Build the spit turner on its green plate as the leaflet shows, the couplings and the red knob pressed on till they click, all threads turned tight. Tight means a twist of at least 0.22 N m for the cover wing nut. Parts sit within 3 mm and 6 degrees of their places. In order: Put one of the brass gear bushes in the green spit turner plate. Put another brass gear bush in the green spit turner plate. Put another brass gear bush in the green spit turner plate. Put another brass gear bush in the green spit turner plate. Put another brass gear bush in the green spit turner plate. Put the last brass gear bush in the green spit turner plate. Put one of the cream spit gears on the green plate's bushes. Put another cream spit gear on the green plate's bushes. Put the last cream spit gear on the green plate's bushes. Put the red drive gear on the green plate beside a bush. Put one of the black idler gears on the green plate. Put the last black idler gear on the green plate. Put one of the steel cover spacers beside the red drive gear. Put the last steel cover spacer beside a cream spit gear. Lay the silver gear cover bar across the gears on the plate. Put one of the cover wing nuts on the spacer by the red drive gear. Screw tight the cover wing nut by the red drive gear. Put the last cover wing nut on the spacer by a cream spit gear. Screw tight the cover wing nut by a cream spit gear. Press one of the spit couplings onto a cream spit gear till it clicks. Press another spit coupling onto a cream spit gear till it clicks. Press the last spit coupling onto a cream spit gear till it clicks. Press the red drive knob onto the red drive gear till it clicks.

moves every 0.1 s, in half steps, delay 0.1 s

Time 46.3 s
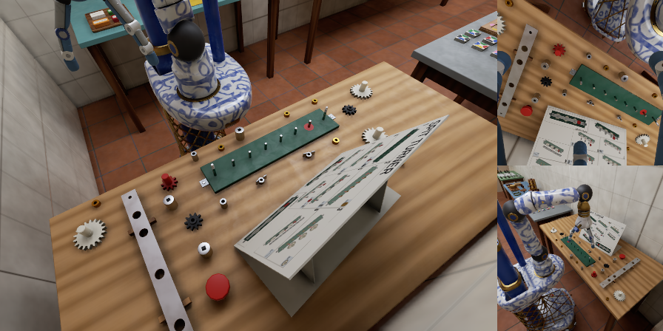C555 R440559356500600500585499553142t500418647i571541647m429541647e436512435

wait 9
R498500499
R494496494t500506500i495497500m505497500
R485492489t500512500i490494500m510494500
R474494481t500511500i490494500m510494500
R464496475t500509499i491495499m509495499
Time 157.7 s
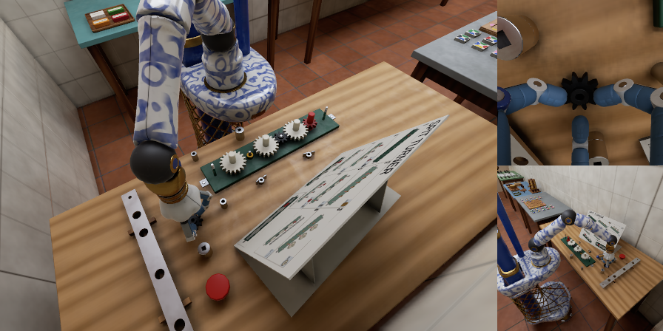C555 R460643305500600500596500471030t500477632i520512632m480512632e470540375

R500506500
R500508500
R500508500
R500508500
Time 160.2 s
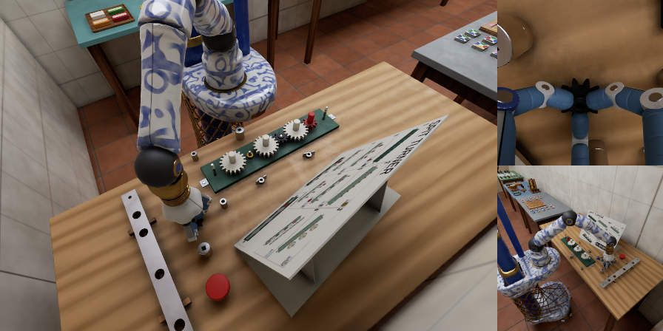C555 R460646305500600500596500471016t500484632i513508632m486508632e470541374

Rm504499498
hold
hold
R500488500
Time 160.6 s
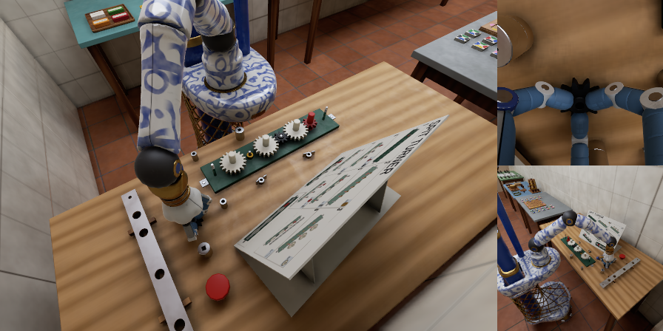C555 R460647305500600500596500471015t500484632i513507632m487507632e470541373

R499472502
R503454506500496500500
R509440512500494500500
R523430532500492500500
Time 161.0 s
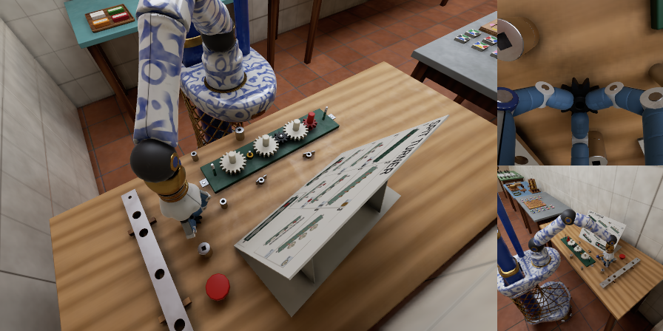C555 R460641306500600500596500472015t500484632i513507632m487508632e470538376

R539430552500488500500
R554444575502486501500
R563462587502484501500
R569478593502484501500
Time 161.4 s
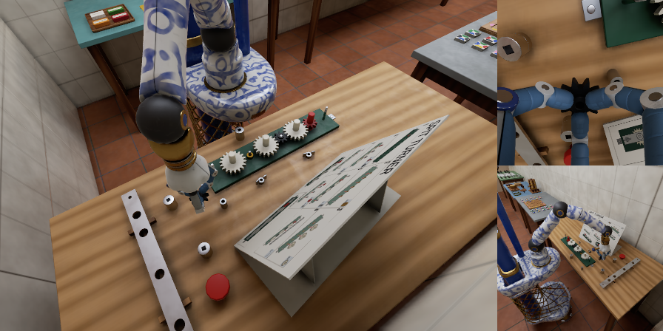C555 R468627316500600499598500480015t500484632i513507632m487508632e474527388

R570490595503484499500
R571498596503484499500
R569500597503486499500
R566504593503486499500
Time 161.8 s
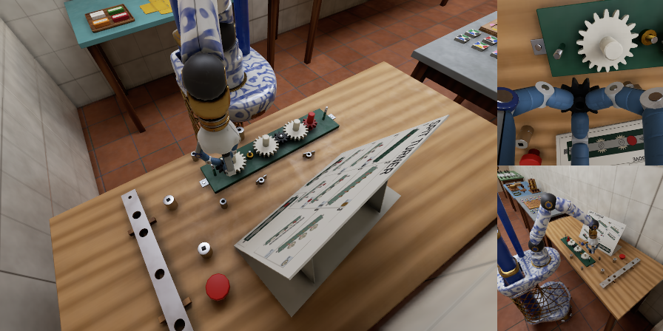C555 R484624336500600499600500492015t500484632i513507632m487508632e478517404

R560510583501488498500
R541528556501492498500i497498498
R521542531
R509540512
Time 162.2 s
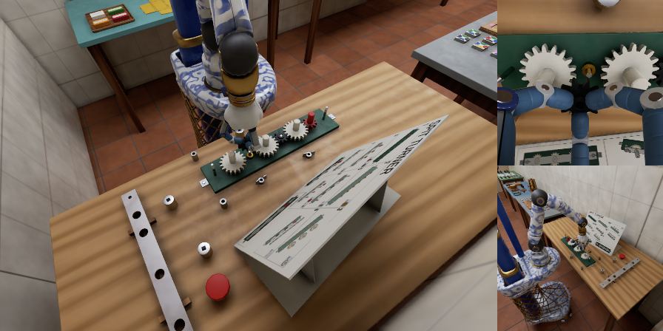C555 R496627353500600499600500500015t500484632i513507632m487508632e481514414

R502530504
R500516500m503498499
hold
hold
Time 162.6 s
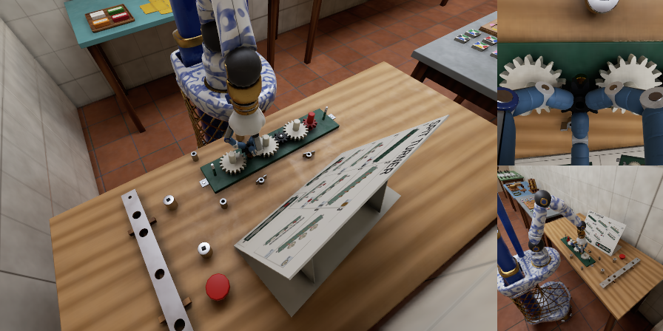C555 R497634355500600500600500500015t500484632i513507632m487508632e482515411

Rm503499498
R500500500500498500500
R502502501501496503500t500501499i498499498
R503504502501496505500i499499499m501500499
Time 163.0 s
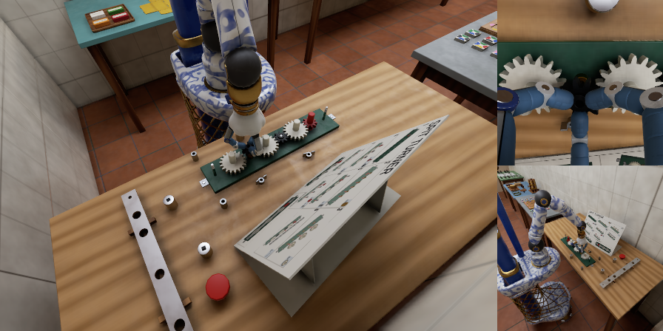C555 R497634355500600500600500501014t500484632i513507632m487507632e482515411

R502508501
R500510500
R500510500
R500510500t500501500i498500499m502499499
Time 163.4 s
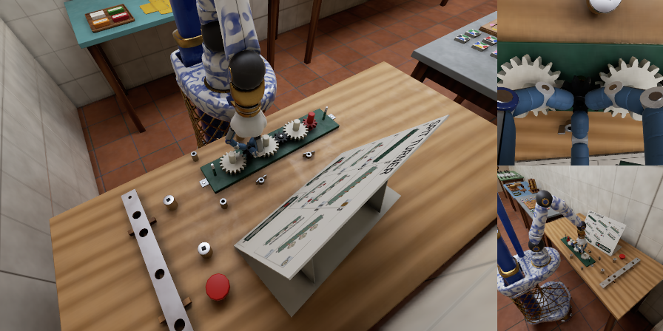C555 R497636355498600501600502503014t500484631i513506631m487507632e483516409

R500512500
R500512500
R500510500i498499500
R500510500
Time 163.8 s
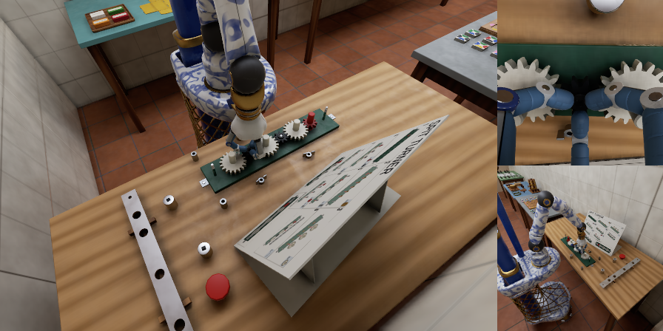C555 R497638355498600501600502503014t500484632i513507631m487507632e483516407

R500510500i498499499
R500510500
R500500500t500502499
Ri497498499m503498499
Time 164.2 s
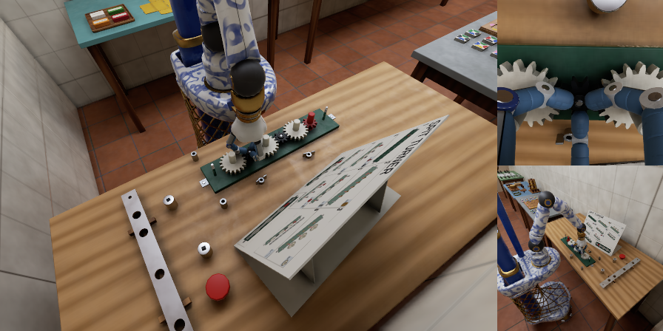C555 R497640355498600500600502503014t500484632i513507631m487507631e483517406

hold
hold
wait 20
Ri498497498
hold
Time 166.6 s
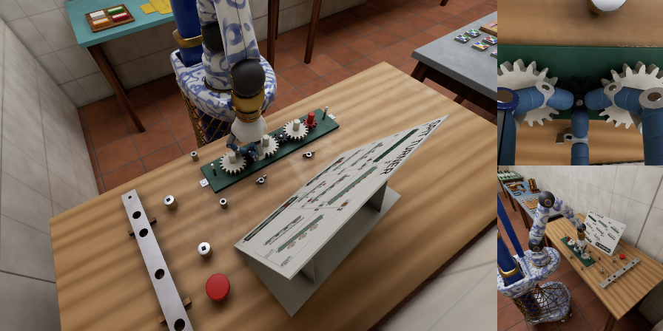C555 R497640355498600501600502503014t500484632i513507632m487507632e483517406

Rm502499499
Rt500501499i499499499m501499499
R500498500t500499500i500501500m499500500
Ri501501500m499501500
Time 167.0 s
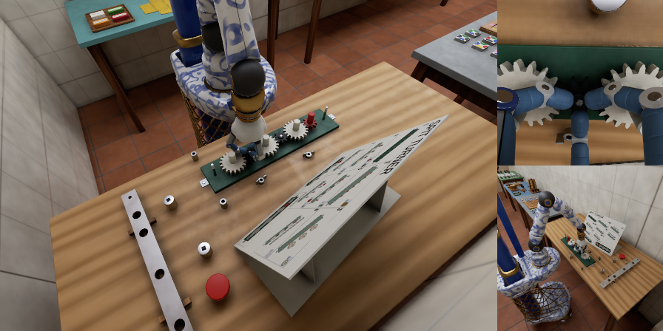C555 R497640355498600501600502503014t500484632i513506632m487507632e483517406

Rt500498500i502501500m498501500
Rt500494500i506504500m494504500
R500498500t500490501i510506501m490506501
R500486500i509506501
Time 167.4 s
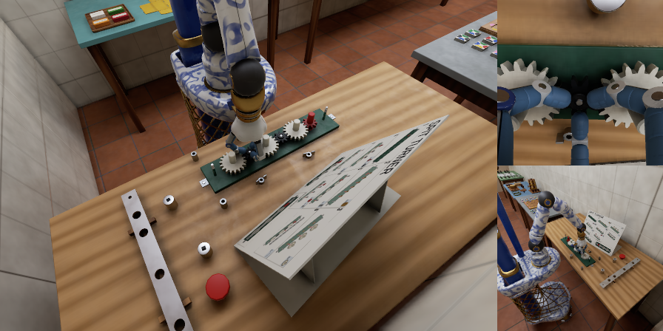C555 R497639355498600501600502503022t500480632i516509632m484509632e483517406

R500472500t500495500
R496454495
R493442484
R480454454
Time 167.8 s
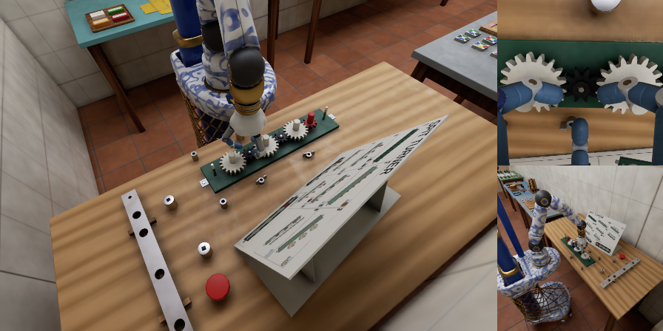C555 R497632354498600500600502503038t500473632i524514633m477513633e482515410

R464476419
R453494397501500498500
R451502393499502497500
R453512397
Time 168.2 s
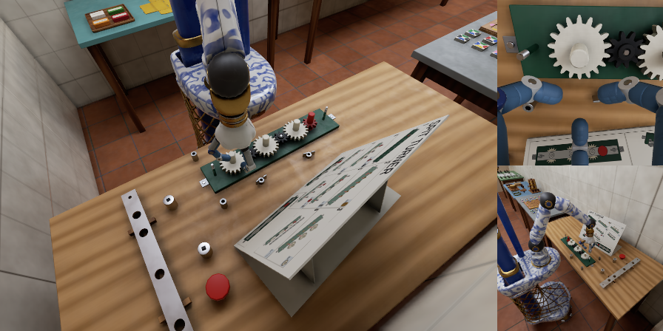C555 R489627336499600501600501502039t500473632i524514633m476513633e480518404

R457526406
R466538427
R480548451497500498500
R489544475
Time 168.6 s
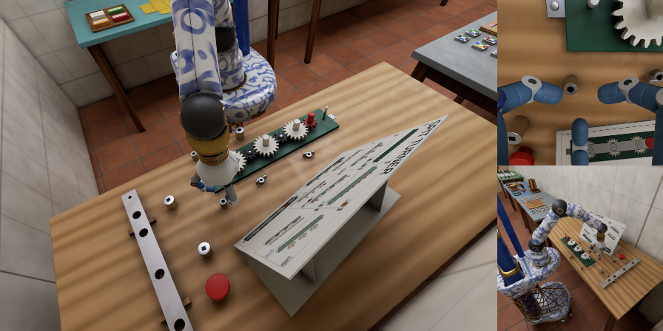C555 R480633319499600501600500502039t500473632i524514633m476513633e477527388

R496534491
R499520497
hold
hold
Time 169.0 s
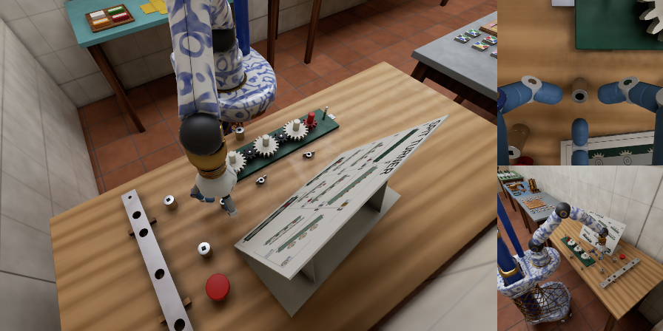C555 R479639316500600500600500502039t500473632i524514633m476513633e476531383

hold
R499508502500502500500t500505500i496498500m504498500
R497518501t500506500m505498500
R500522500i495497500m505497500
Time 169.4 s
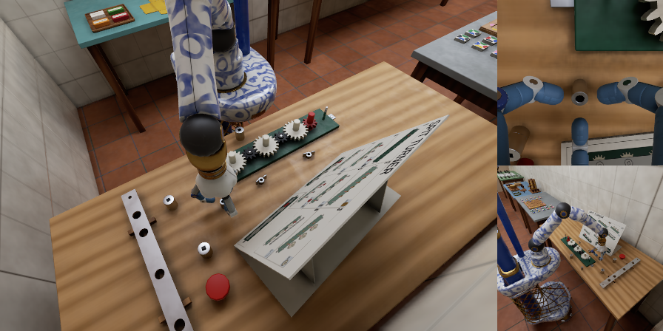C555 R479641316500600500600500501035t500475632i522513633m478513633e476531383

R500522500t500503500i495497500m505497500
R500516500t500502500i495497500m505497500
R500510500t500503500i495497500m505497500
R500504500t500503500i495497500m505497500
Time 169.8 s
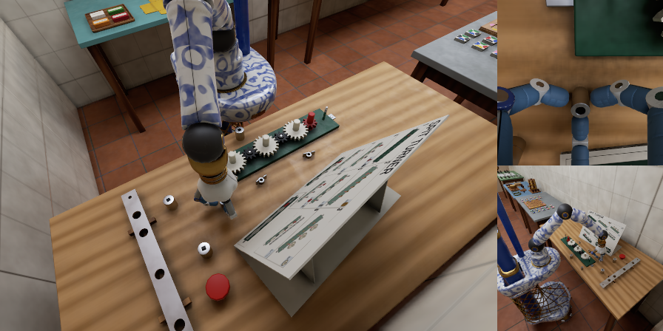C555 R479645316500600500600500501023t500479632i517510633m484509633e476533381

R500502500t500504500i495497500m505497500
Rt500504500i495497500m505497500
Rt500504500i495497499m505497499
Rt500500499i498499498m503499498
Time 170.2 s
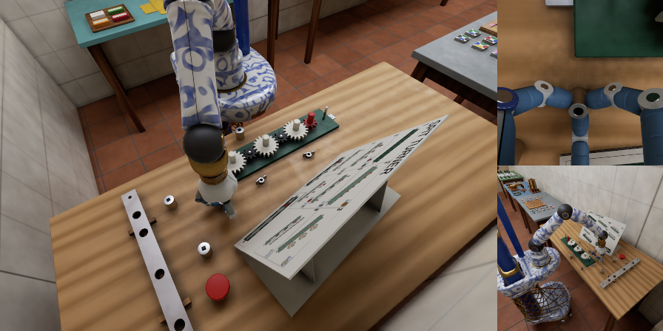C555 R479645316500600500600500501014t500483633i512507634m488507634e476533380

R500498500t500502497i495497495m505497495
R500486500t500503497
R502472501
R506454506500502500500
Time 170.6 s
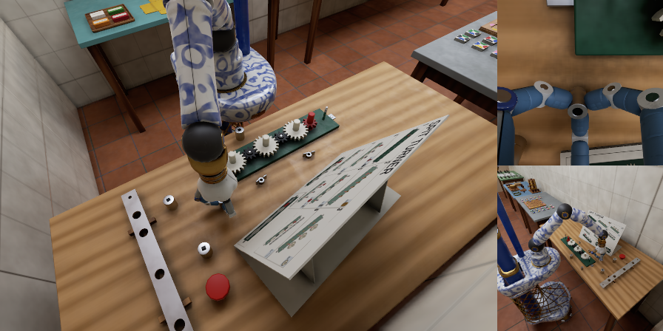C555 R479643316500600500600500501013t500483632i512506632m489506632e476533381

R514436512
R530424531500502500500
R550426550500504500500
R568436567502504501500
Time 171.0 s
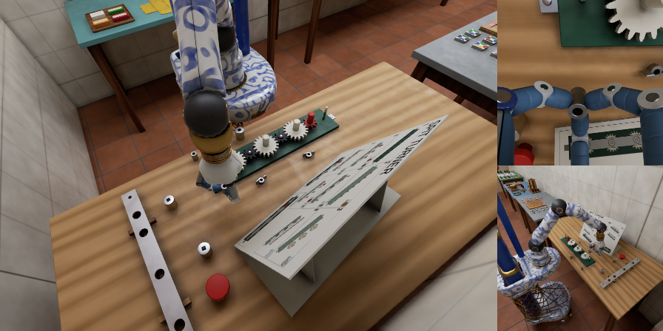C555 R484629321500600499600500499013t500483632i512506632m489506632e478526389

R579450575502504501500
R587464582502506501500
R589476586503506499500
R590486589503506499500
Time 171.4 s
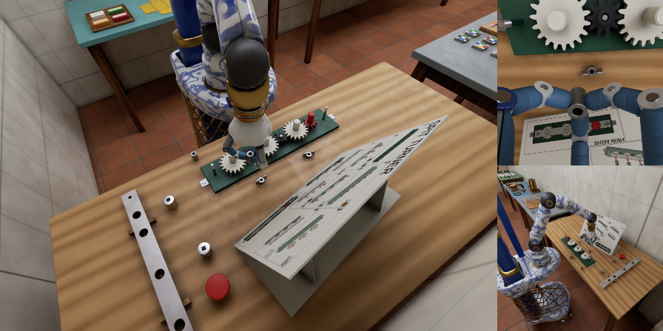C555 R502620337499600499600501495013t500483632i512506632m489506632e483518404

R590492589501506498500
R591496587501504498500
R590498589503504499500
R590500589503506499500
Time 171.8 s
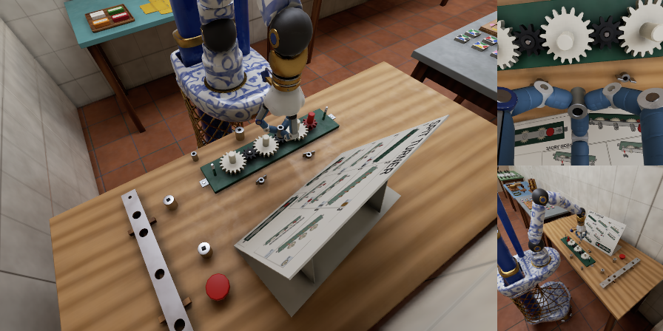C555 R521618356500600499600500491013t500483632i512506632m489506632e486514415

R592500588503506499500
R591500587503504499500
R590502589501504498500
R584508583501504498500
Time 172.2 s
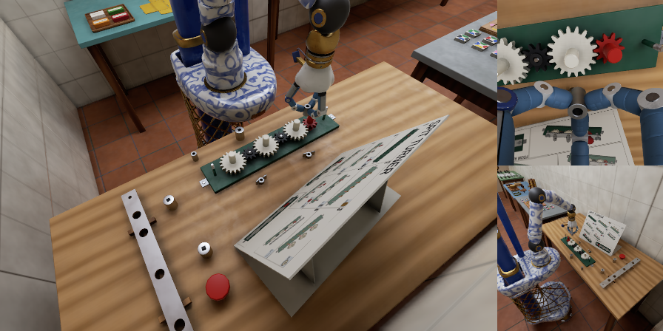C555 R541618374500600500599500488013t500483632i512506632m489506632e490513421

R580514578501504498500
R565522560503504499500
R547528546
R524530526501502498500
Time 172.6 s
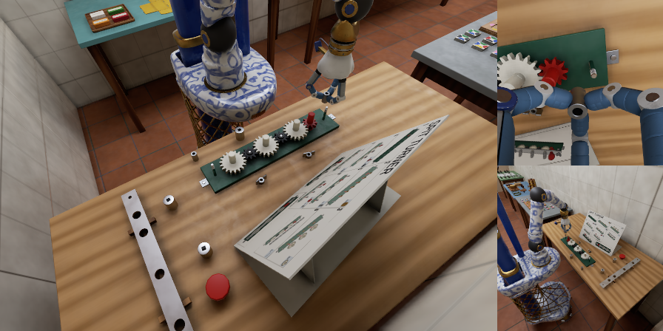C555 R557622389499600500599501484013t500483632i512506632m489506632e496514421

R510526510
R503514502
R500504500
hold
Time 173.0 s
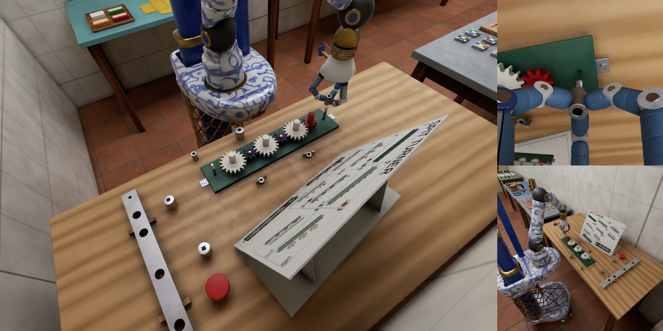C555 R559626391500600500599500484013t500483632i512506632m489506632e500516419

hold
hold
R502502497
R505504496i496497497m504497497
R504508498
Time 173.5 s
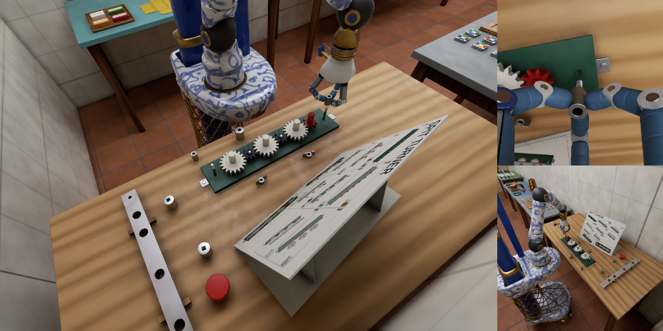C555 R559627391500600500599500484013t500483632i512506632m489506632e500516418

R500510500
R498510499
R500510500
R500512500
